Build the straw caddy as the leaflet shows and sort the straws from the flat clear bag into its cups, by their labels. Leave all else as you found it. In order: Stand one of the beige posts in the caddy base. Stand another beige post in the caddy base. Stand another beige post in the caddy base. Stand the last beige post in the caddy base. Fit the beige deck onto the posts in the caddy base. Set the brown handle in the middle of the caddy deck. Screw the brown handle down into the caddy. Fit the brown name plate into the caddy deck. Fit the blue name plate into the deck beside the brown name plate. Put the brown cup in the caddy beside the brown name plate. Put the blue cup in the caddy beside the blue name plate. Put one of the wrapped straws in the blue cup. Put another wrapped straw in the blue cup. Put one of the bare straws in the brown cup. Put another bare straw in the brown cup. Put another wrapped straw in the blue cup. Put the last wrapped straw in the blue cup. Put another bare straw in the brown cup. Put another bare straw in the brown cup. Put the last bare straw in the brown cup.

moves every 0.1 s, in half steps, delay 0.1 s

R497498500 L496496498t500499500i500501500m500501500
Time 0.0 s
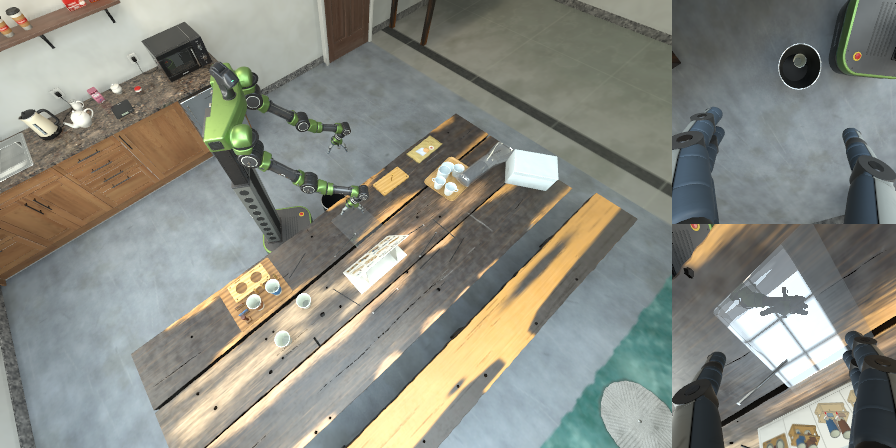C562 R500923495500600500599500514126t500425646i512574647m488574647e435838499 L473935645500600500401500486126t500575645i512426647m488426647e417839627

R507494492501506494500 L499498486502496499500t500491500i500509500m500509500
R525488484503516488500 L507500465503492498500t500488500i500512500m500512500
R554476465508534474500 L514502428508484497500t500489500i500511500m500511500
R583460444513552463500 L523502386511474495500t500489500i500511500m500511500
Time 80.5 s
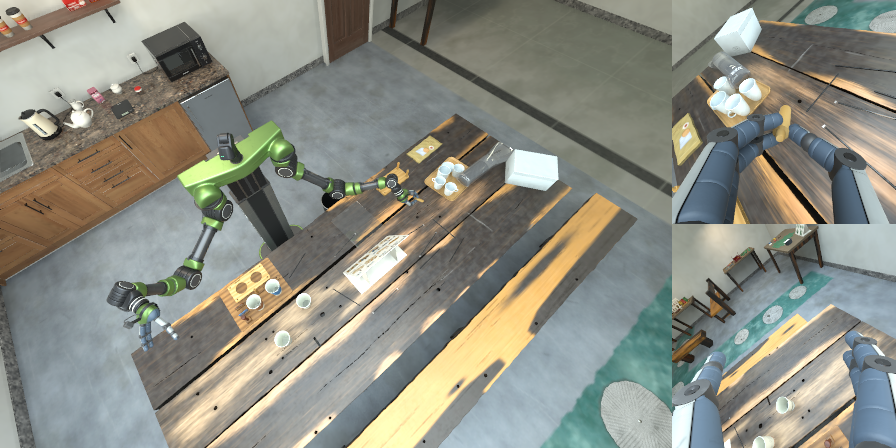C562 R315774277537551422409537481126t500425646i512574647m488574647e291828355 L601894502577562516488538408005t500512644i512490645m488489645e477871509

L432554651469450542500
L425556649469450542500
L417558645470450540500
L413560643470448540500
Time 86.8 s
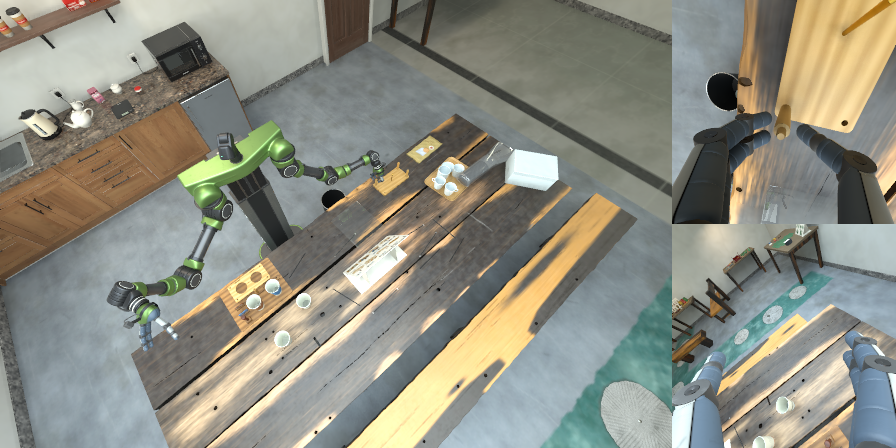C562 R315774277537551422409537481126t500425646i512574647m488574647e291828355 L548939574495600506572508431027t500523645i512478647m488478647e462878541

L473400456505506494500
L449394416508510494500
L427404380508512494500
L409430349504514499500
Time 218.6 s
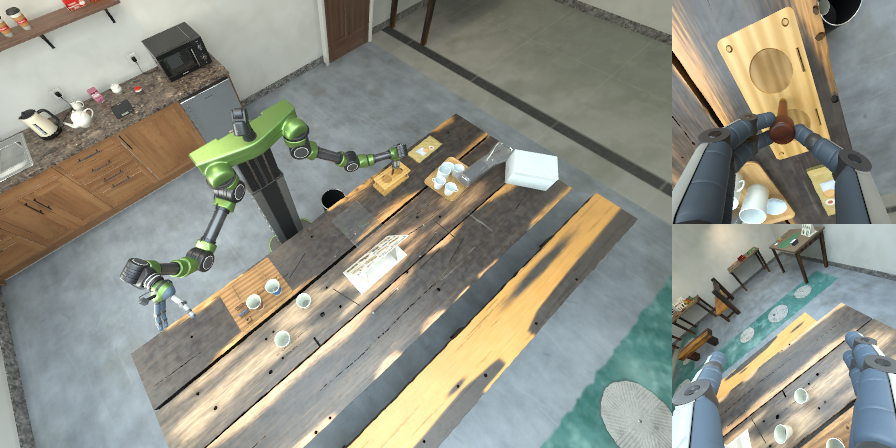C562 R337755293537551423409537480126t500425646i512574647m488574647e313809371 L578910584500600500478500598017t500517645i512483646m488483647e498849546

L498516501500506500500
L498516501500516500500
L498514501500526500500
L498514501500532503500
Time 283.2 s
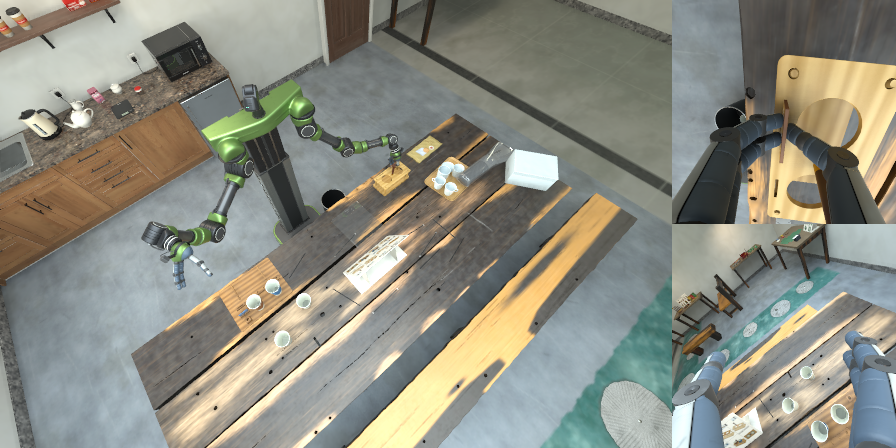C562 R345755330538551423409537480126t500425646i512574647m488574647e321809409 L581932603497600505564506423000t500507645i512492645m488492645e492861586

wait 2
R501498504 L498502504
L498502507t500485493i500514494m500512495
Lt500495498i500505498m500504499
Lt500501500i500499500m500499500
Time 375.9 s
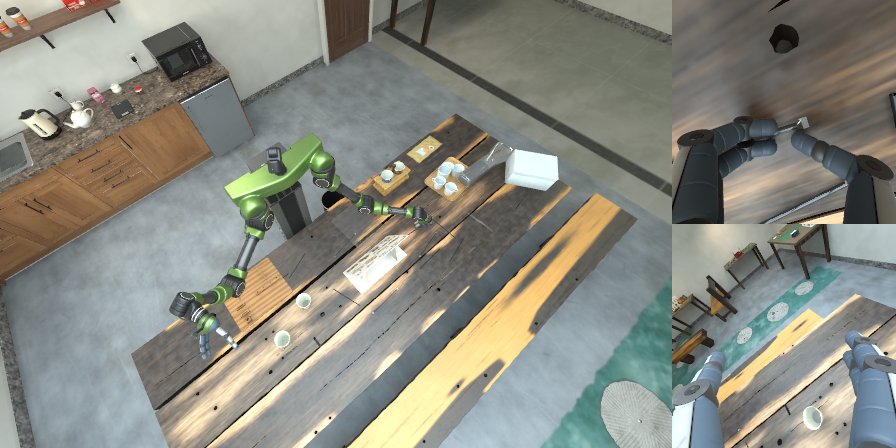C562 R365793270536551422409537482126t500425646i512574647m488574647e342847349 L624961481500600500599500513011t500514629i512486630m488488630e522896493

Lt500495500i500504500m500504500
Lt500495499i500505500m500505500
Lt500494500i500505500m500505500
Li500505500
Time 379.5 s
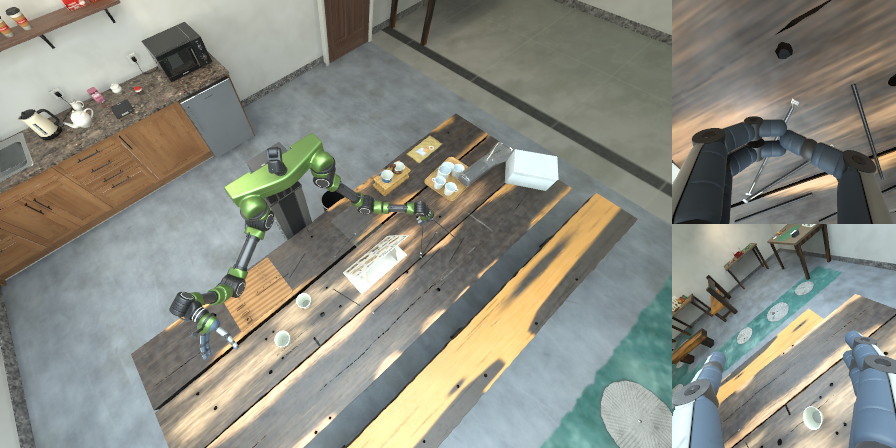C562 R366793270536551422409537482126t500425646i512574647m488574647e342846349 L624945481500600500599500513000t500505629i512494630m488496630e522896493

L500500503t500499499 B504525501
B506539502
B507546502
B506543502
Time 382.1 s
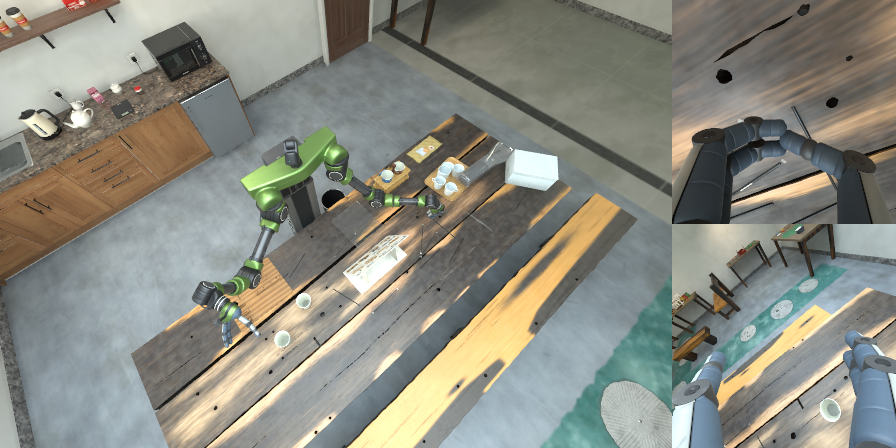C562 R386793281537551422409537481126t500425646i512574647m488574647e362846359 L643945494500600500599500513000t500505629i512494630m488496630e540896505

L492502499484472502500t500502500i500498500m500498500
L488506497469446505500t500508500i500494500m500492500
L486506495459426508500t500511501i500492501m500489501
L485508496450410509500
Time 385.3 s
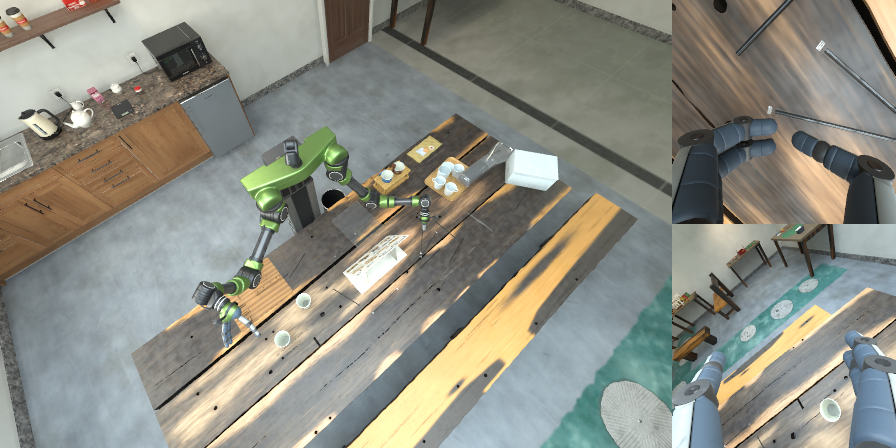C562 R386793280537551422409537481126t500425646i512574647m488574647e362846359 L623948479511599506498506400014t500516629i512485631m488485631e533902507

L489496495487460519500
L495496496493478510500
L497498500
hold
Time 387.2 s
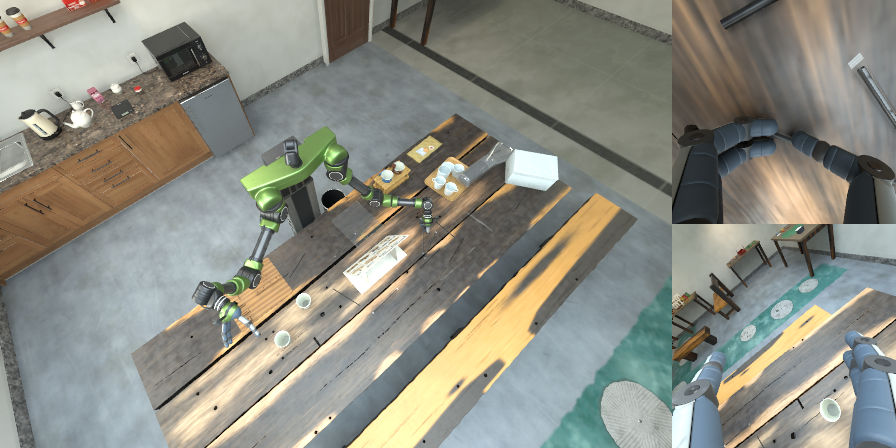C562 R386793281537551422409537481126t500425646i512574647m488574647e362846359 L627961479500600500521500402014t500516629i512486630m488485630e538898508

hold
Lt500495500i500504501m500504501
hold
Li500505500
Lt500495500i500505500m500505500
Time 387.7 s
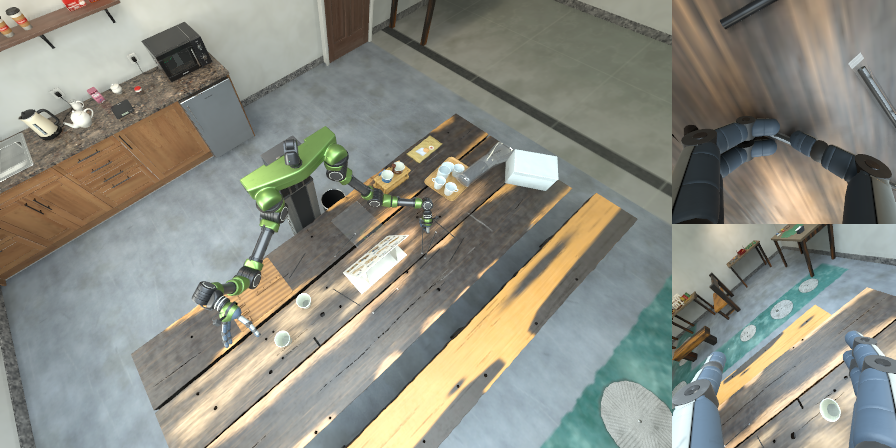C562 R386793280537551422409537481126t500425646i512574647m488574647e362847359 L627961479500600500521500402009t500513629i512488631m488487631e538898508

L500496503i500505500m500506500
L500488503t500495500i500505500
L500472503t500495500m500506499
L498454501t500499499i500501499m500503498
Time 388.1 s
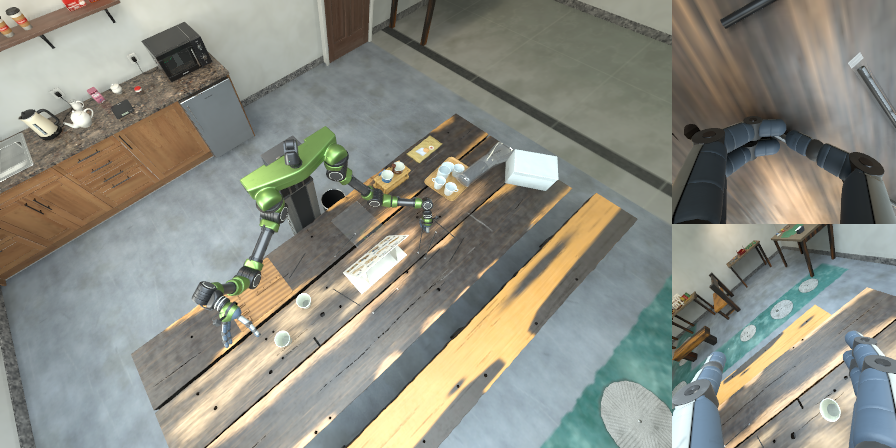C562 R386793280537551422409537481126t500425646i512574647m488574647e362847359 L627961479500600500522500402001t500510630i512494631m488490632e538898508

L498438501t500497497i500502498m500504497
L498430501i500502499
L498434501
L498446501500500500500t500497499
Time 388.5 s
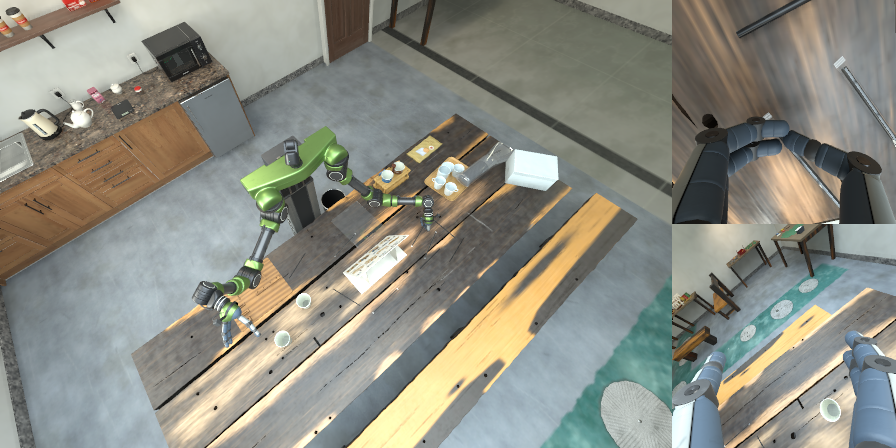C562 R386793281537551422409537481126t500425646i512574647m488574647e362846359 L627953479500600500521500402000t500508629i512496629m488491631e538899508

L500466503
L500482503
hold
hold
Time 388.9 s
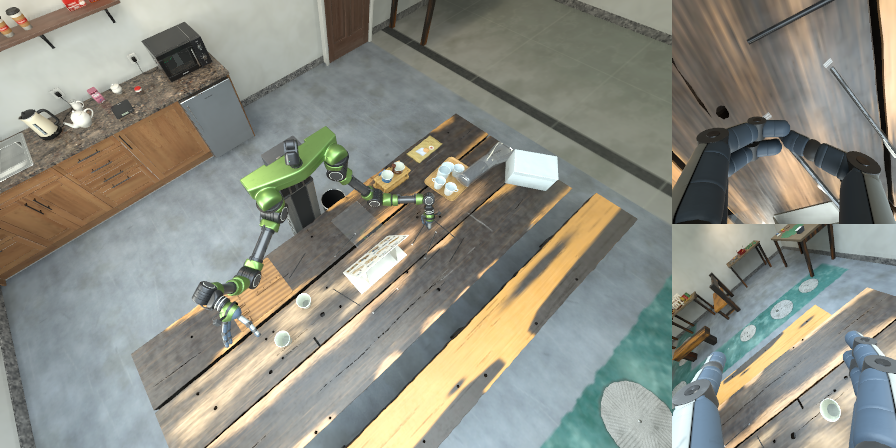C562 R386793281537551422409537481126t500425646i512574647m488574647e362846359 L627946479500600500521500402000t500507629i512497630m488491631e538899508

hold
L508480511503506490500
L517456523506512481500
L528416542510526463500
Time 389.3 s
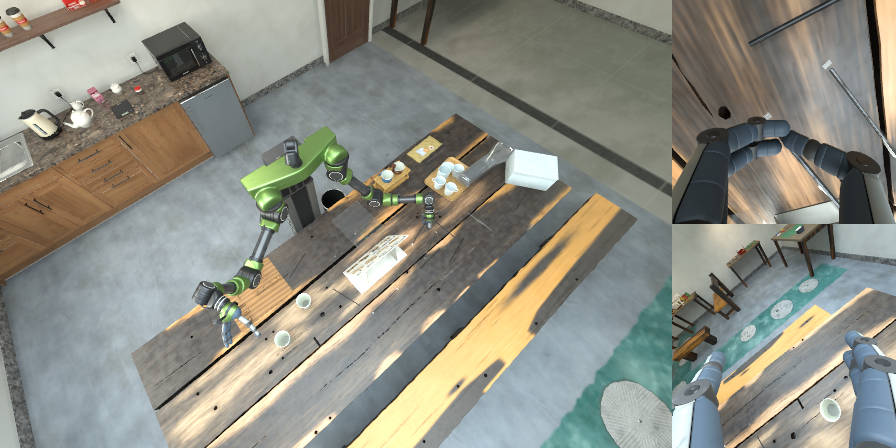C562 R386793280537551422409537481126t500425646i512574647m488574647e362846359 L628944480502600501520500402000t500507629i512497630m488491631e538899508

L534382557515540447500
L537356567522550435500
L535344571526556427500
L532338571531556423500
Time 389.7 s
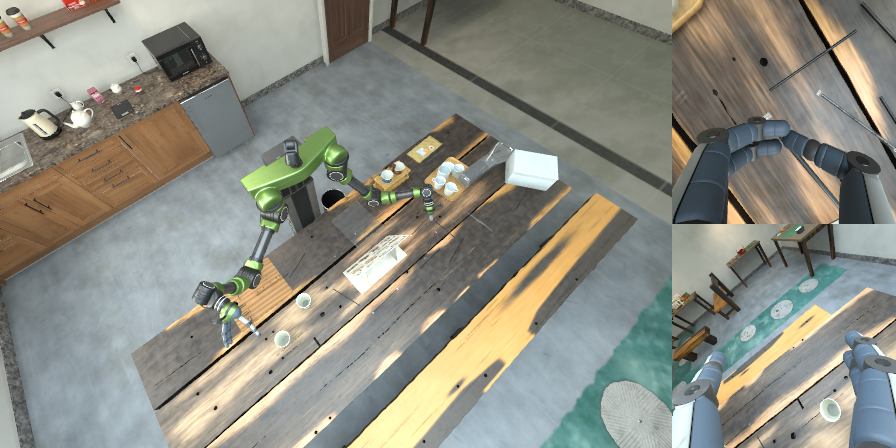C562 R386793281537551422409537481126t500425646i512574647m488574647e362846359 L634926488532595505499506400000t500507629i512497630m488491631e536901510

L528338572532556422500
L524340569535552422500
L518348566534546425500
L515376554530536439500
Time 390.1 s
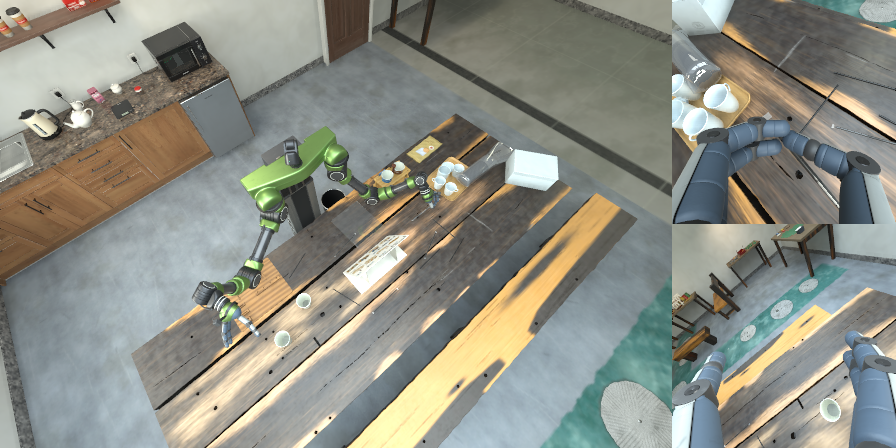C562 R386793281537551422409537481126t500425646i512574647m488574647e362846359 L640899499570571504477528407000t500507629i512497630m488491631e533902514

L508410539523526456500
L505448524514514475500
hold
hold
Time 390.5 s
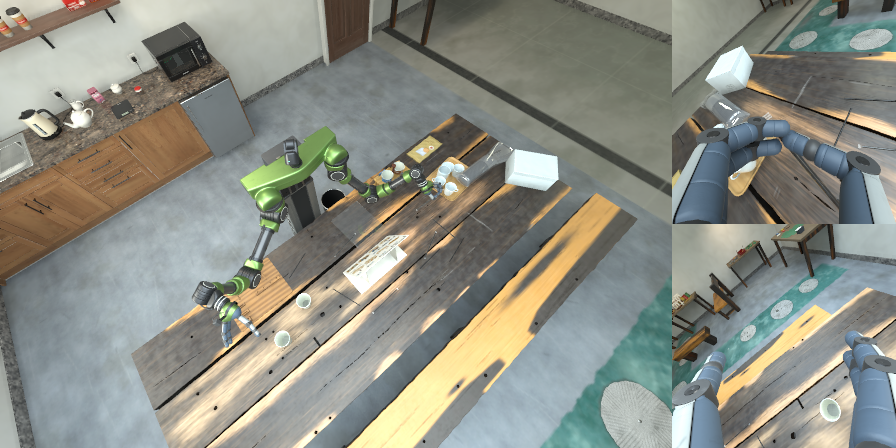C562 R386793281537551422409537481126t500425646i512574647m488574647e362846359 L641885505586552500473545415000t500507629i512497630m488491631e532903517

L500498503500500497500
hold
hold
hold
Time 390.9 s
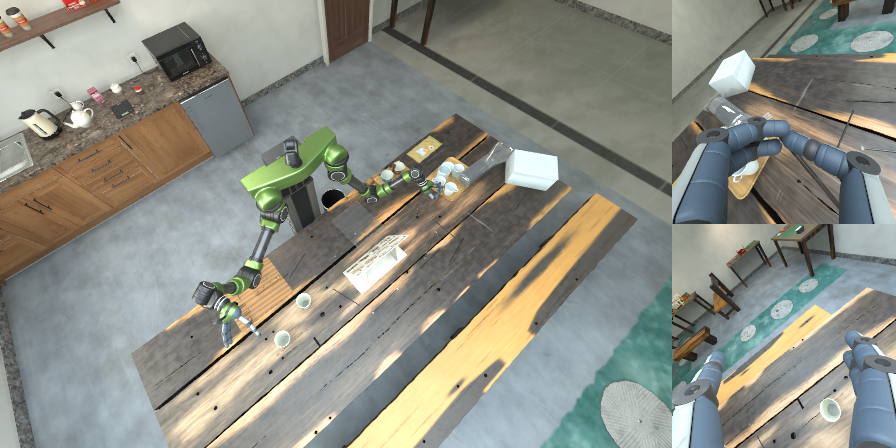C562 R386793281537551422409537481126t500425646i512574647m488574647e362846359 L642884505586550500473546415000t500507629i512497630m488491631e532903518

B498497504
B491489517
B483478536
L492494503 B475467552
B471460562
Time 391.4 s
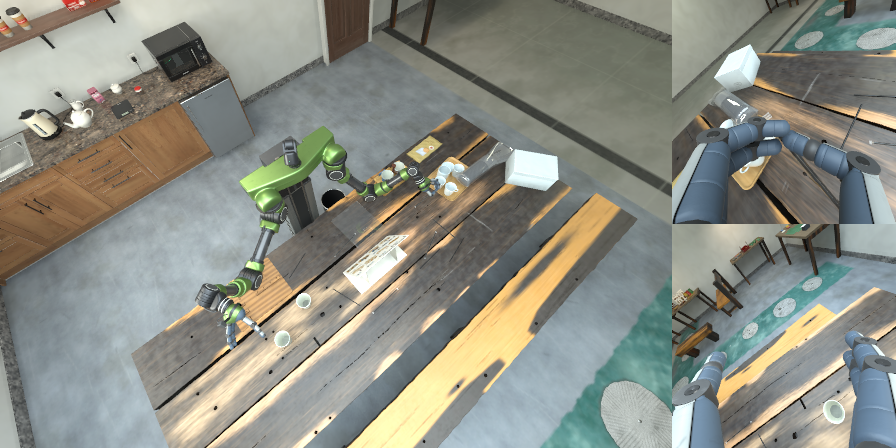C562 R393793279541551424410536476126t500425646i512574647m488574647e363847356 L637885516586551504477546414000t500507629i512497630m488491631e526903523

B469457566
B470459564
B474465555
B482475540
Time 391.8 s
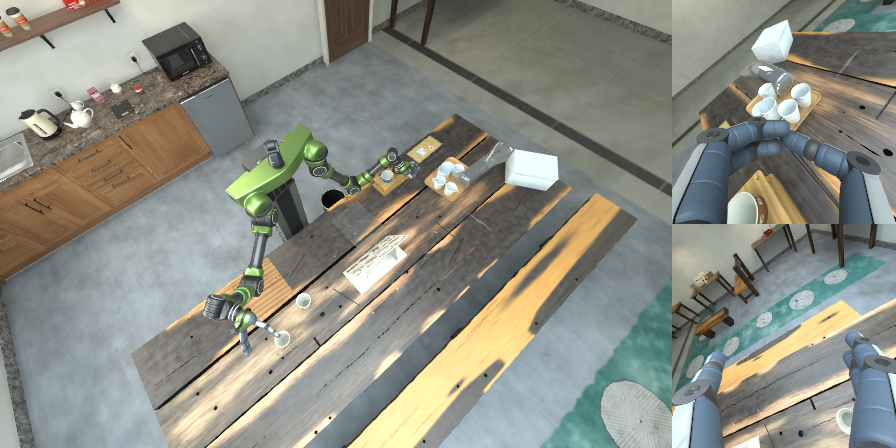C562 R409792275554551433416537461126t500425646i512574647m488574647e369846346 L607883552584550520493546411000t500507629i512497630m488491631e498903539

B491487521
hold
hold
hold
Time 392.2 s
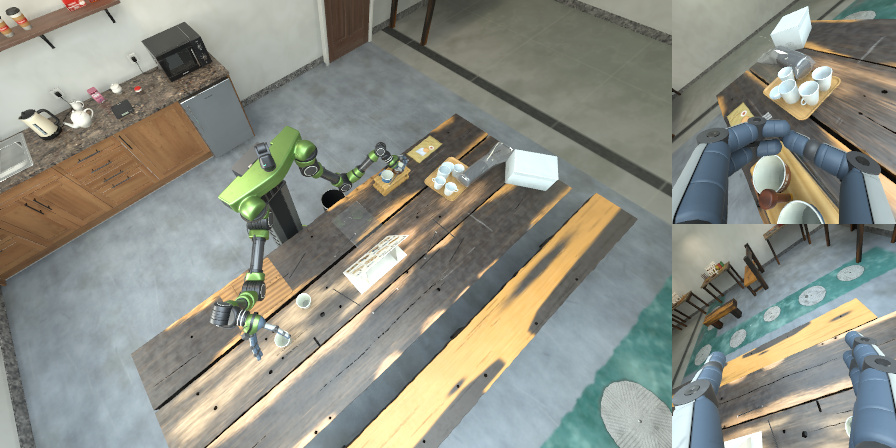C562 R417793274559551437419537455126t500425646i512574647m488574647e372846342 L594883565583550526500546411000t500507629i512497630m488491631e486903544

hold
hold
hold
hold
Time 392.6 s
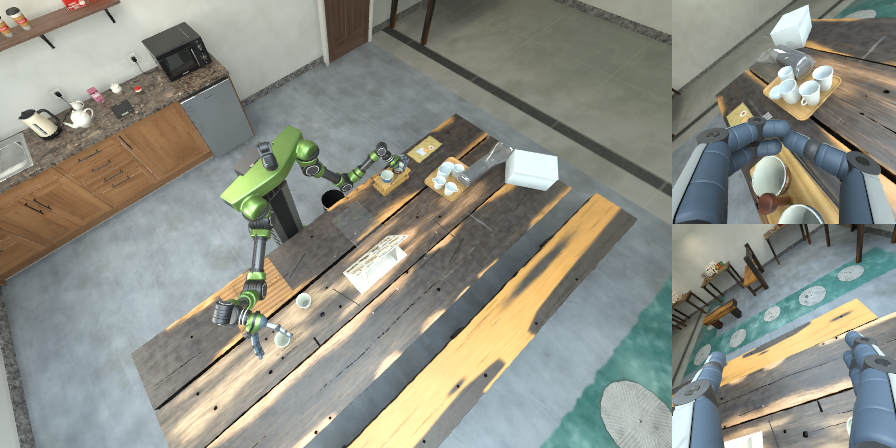C562 R419793274559551437419537454126t500425646i512574647m488574647e372846342 L595884565583550526500546411000t500507629i512497630m488491631e487903544

hold
hold
hold
hold
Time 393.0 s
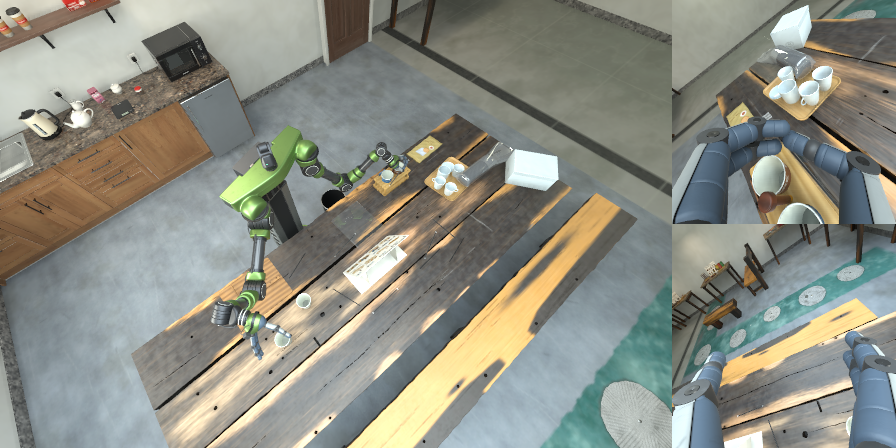C562 R418793274559551437419537455126t500425646i512574647m488574647e372846342 L595884565583550526500546411000t500507629i512497630m488491631e487903544

hold
L487482502508506494500
L472464506518512484500
L447436509536522471500
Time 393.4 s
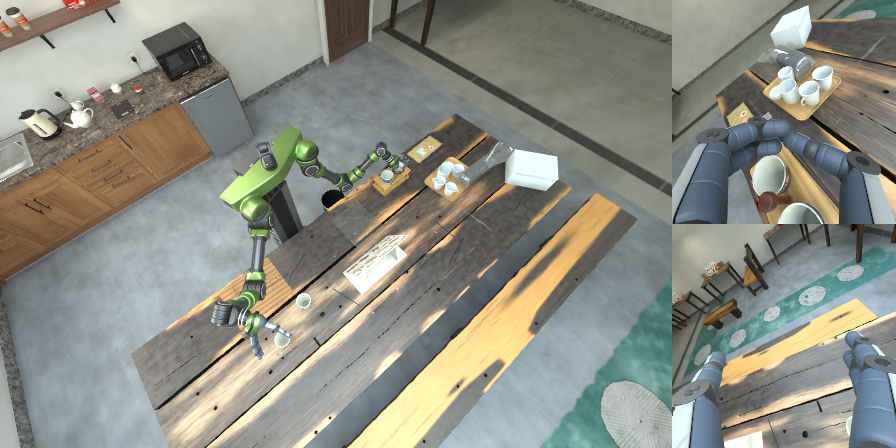C562 R418793274559551437419537455126t500425646i512574647m488574647e372846342 L595884565583550526500546411000t500507629i512497630m488491631e486903544

L429426512550528461500
L432456512558532460500
L449504512555530467500
L470560510537520480500
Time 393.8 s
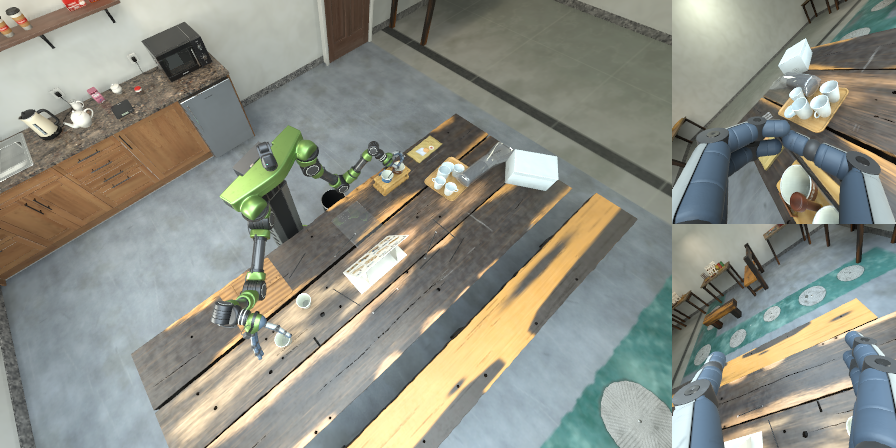C562 R418793274558551437419537455126t500425646i512574647m488574647e372846342 L587874566592531524498563422000t500507629i512497630m488491631e479908544

L480598507
L483618507506504495500
L481622509
L481612509
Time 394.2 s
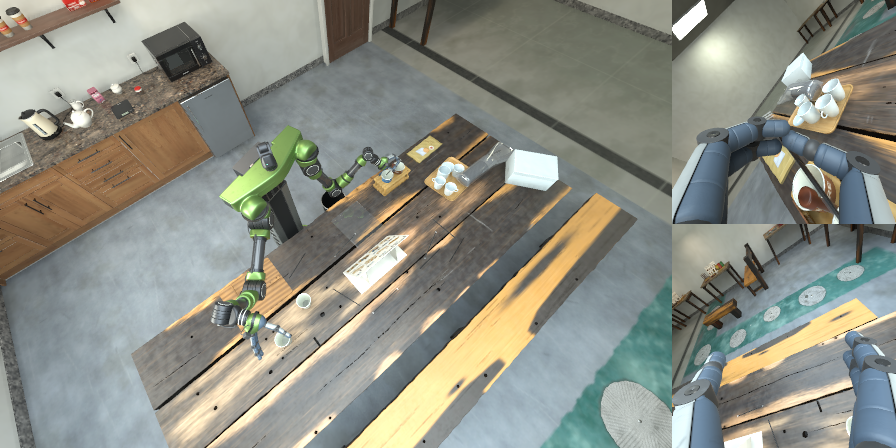C562 R418793274559551437419537455126t500425646i512574647m488574647e372846342 L582885567597516518499578437000t500507629i512497630m488491631e465914540

L485598506
L489572505
L494550505m500504498
L496528505t500500499i500498500m500502498
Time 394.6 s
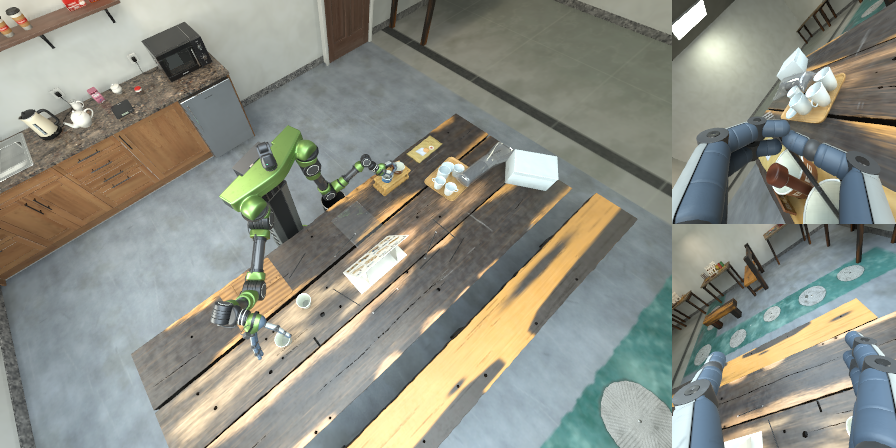C562 R418793274559551437419537455126t500425646i512574647m488574647e372846342 L579902568597515517499578437000t500507629i512497630m488491631e456917536

Lt500505500i500492501m500497499
Lt500508501i500489501m500494499
Lt500509501i500489501m500494500
Lt500505501i500494501
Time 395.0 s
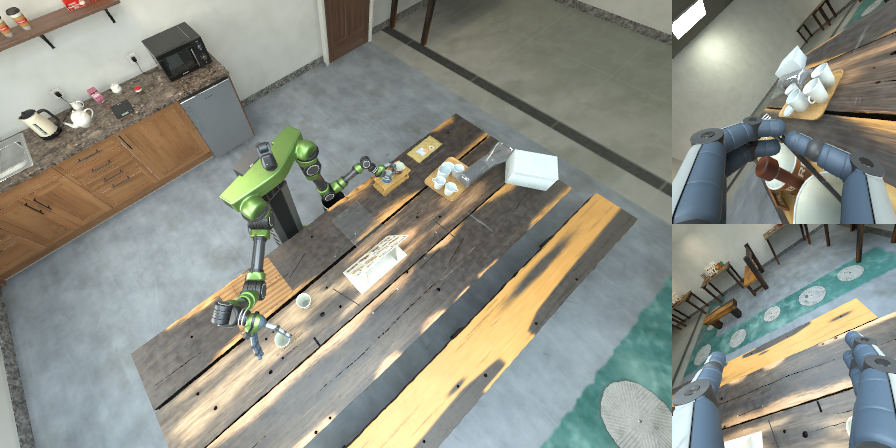C562 R418793274559551437419537455126t500425646i512574647m488574647e372846342 L579905569597515517499578437004t500511629i512491630m488489630e454918535

Lt500502500
hold
hold
hold
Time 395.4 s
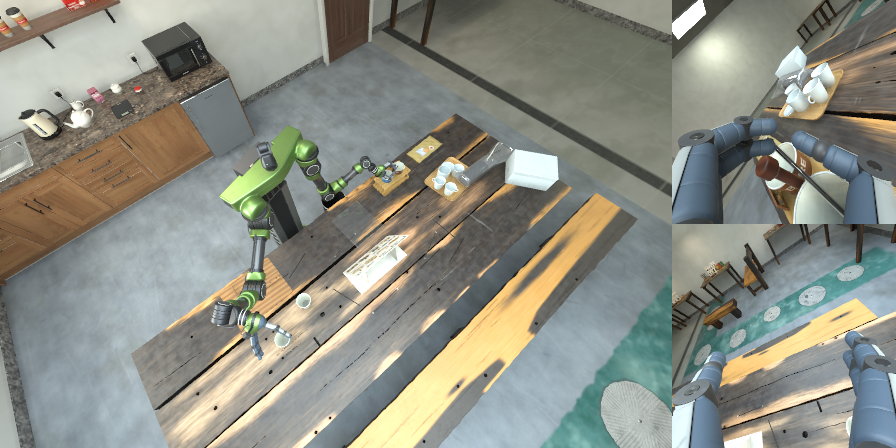C562 R418793274559551437419537455126t500425646i512574647m488574647e372846342 L579905569597515517499578437014t500516630i512485631m488485631e454918535

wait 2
L499484498
L498464494
L494432485495496504500
L488414469489490508500
L470426432480488517500
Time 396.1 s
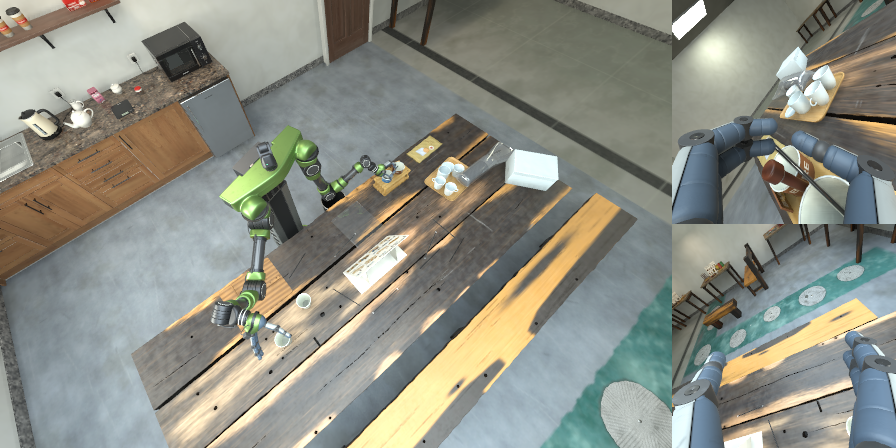C562 R418793274559551437419537455126t500425646i512574647m488574647e372846342 L579902568597515517499578437014t500516629i512485631m488485631e456917535

L453454395474488526500
L436494368474492532500
L426522358478498534500
L419542359480504534500
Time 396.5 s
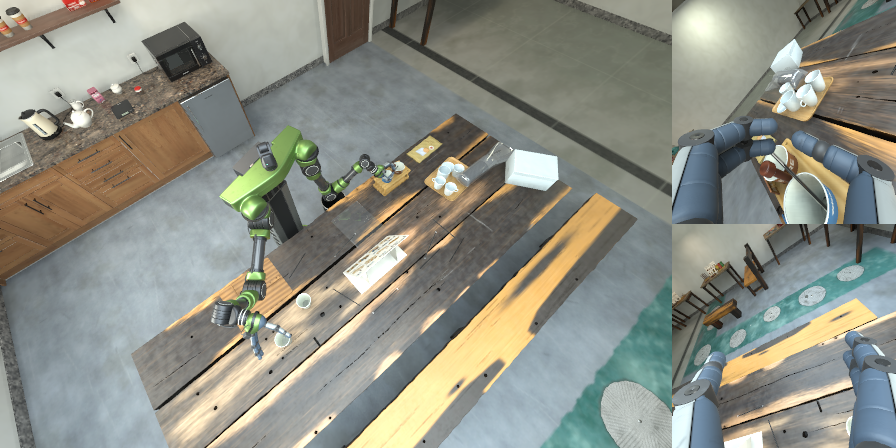C562 R418793274558551437419537455126t500425646i512574647m488574647e372846342 L573892554593529521495569428014t500516629i512485631m488485631e458917533

L416554361480506534500
L414560365480508534500
L413564368479506535500
L413568371477504537500
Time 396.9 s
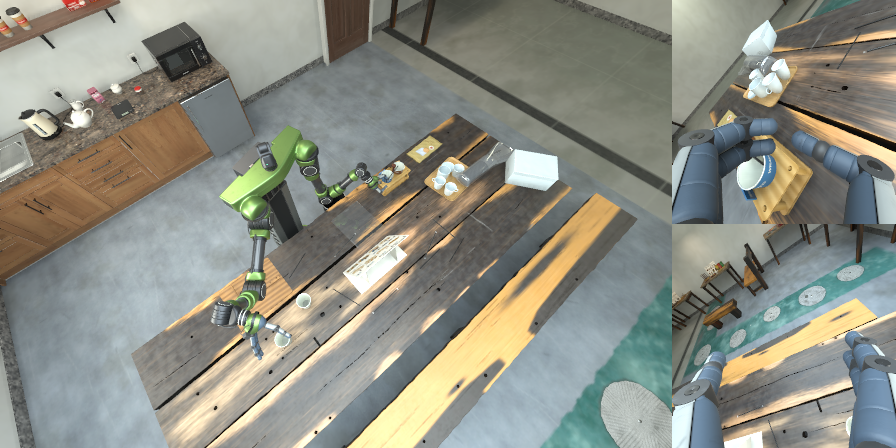C562 R418793274558551437419537455126t500425646i512574647m488574647e372846342 L559899531586548516482559421014t500516629i512485631m488485631e450919528

L413572371478504538500
L411572372480504540500
L410570373481506539500
L406568375484508539500
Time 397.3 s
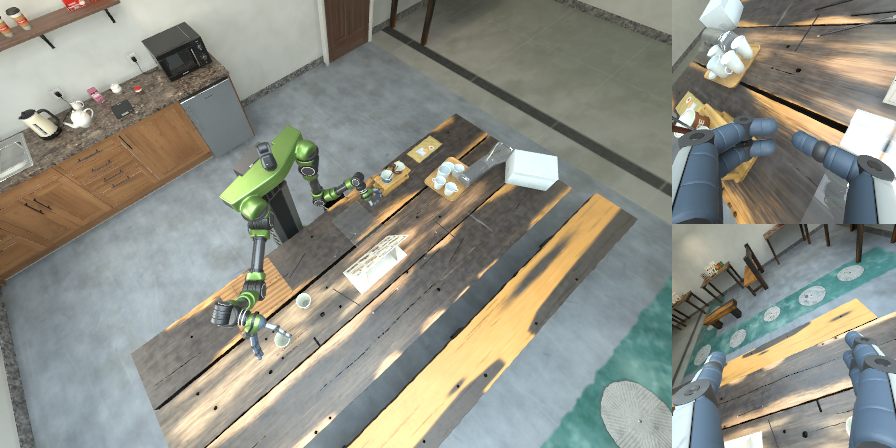C562 R418793274558551437419537455126t500425646i512574647m488574647e372846342 L545911510575566508470545416014t500516629i512485631m488485631e441920525

L400566377487510539500
L396562378490514537500
L391560381491514539500
L389558383491516539500
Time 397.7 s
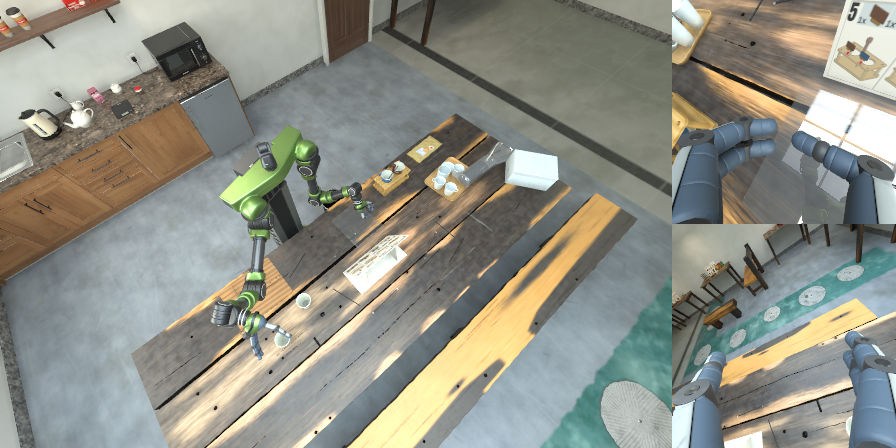C562 R418793274558551437419537455126t500425646i512574647m488574647e372846342 L529921489560580500458531415014t500516629i512485631m488485631e435920526

L386556385492514540500
L385556383495514544500
L385554383496514545500
L385554383501516546500
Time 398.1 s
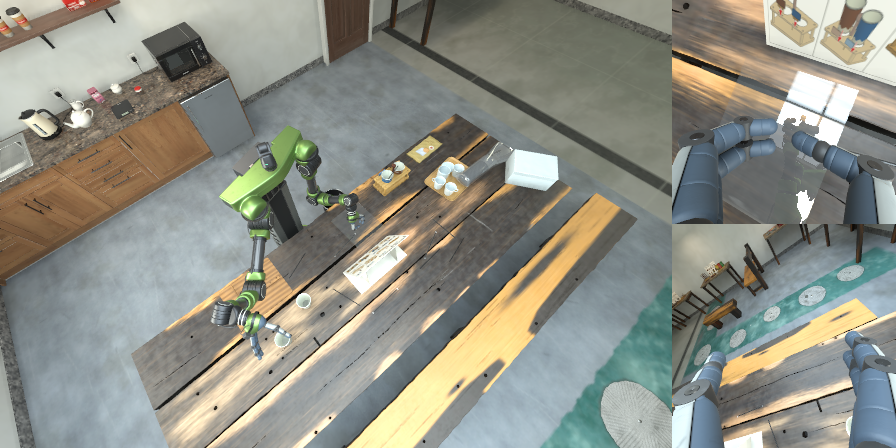C562 R418793274558551437419537455126t500425646i512574647m488574647e372846342 L511931470541591494447519417014t500516629i512485631m488485631e434920528

L383552385504520546500
L381548389510524545500
L386542398513528542500
L404532419513526535500
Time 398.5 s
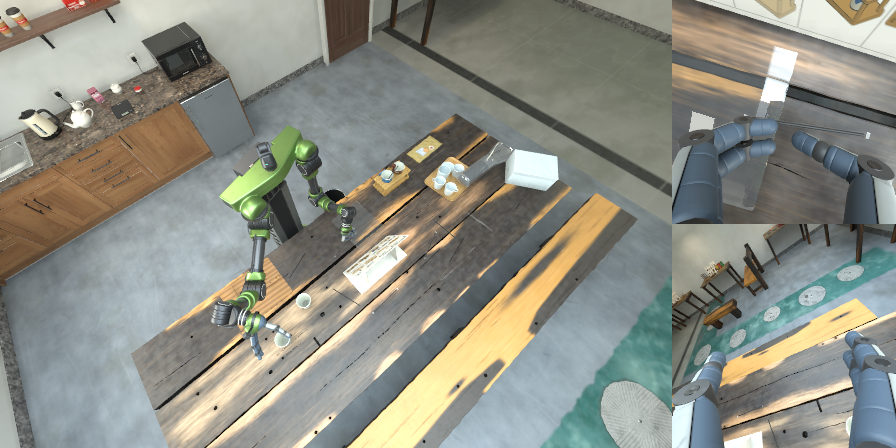C562 R418793274558551437419537455126t500425646i512574647m488574647e372846342 L492939452517598494436507423014t500516629i512485631m488485631e438920524

L427522442511522525500
L456512467506514515500
hold
hold
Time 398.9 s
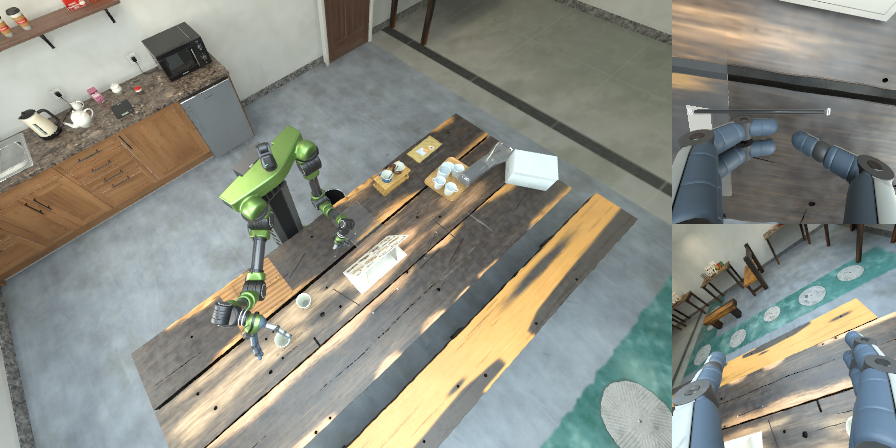C562 R418793274558551437419537455126t500425646i512574647m488574647e372846342 L478943441502600500427502432014t500516629i512485631m488485631e443919517

hold
hold
hold
B499502496
L500500503 B497509483
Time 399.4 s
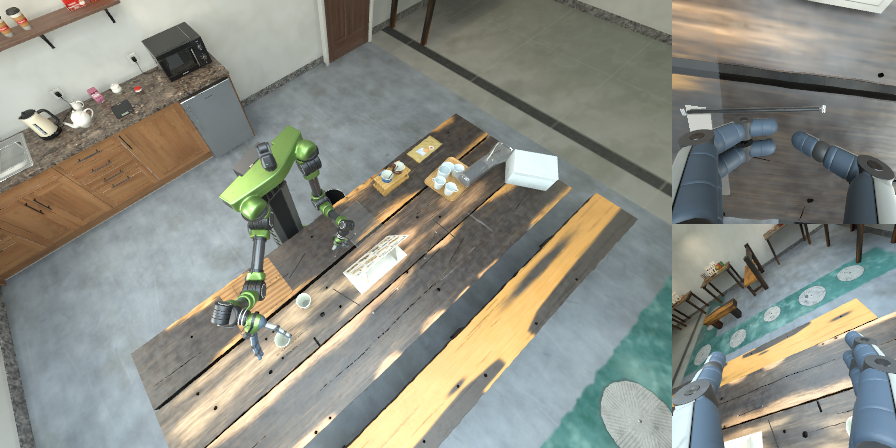C562 R418793274559551437419537455126t500425646i512574647m488574647e372846342 L477944440500600501426501433014t500516629i512485631m488485631e443919517

B495519465
B493528448
B491533438
B490535433
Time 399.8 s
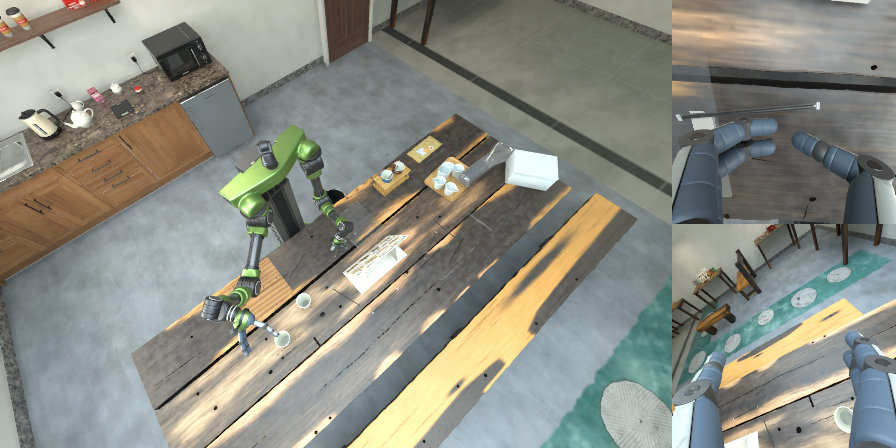C562 R401793278553551432415537462126t500425646i512574647m488574647e361846351 L474944439500600501420501440014t500516629i512485631m488485631e447919519

B491534436
B492529444
B494521459
B497512477
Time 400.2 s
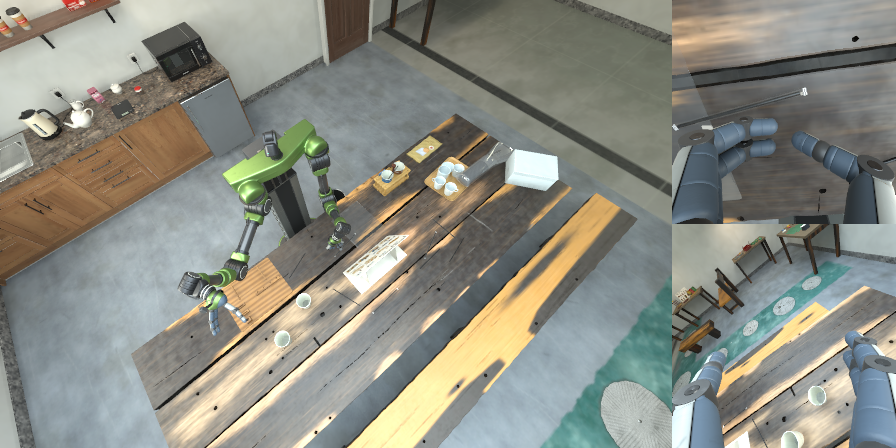C562 R368792294540551424410537478126t500425646i512574647m488574647e342846371 L469944439500600500411500455014t500516629i512485631m488485631e456919521

hold
hold
hold
hold
